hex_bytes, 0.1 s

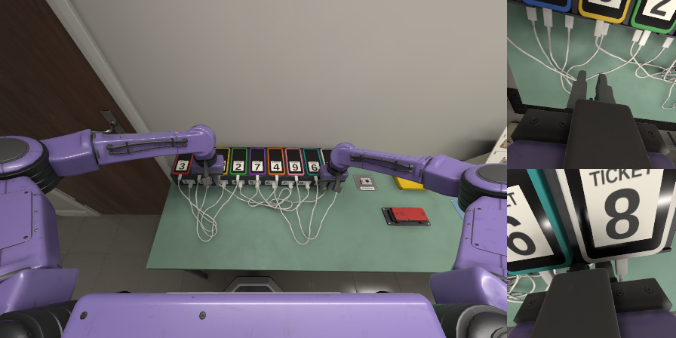R 304 704 403, 0 100 0, 100 0 -2, 15. L -144 591 358, 0 100 -4, 100 0 -2, 18. Base. Head 0 55. Camera 1543, 0 82 57, 100 0 0

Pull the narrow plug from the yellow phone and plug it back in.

8277FF7FF800800800FFF800800800800800800CF1800800800800800
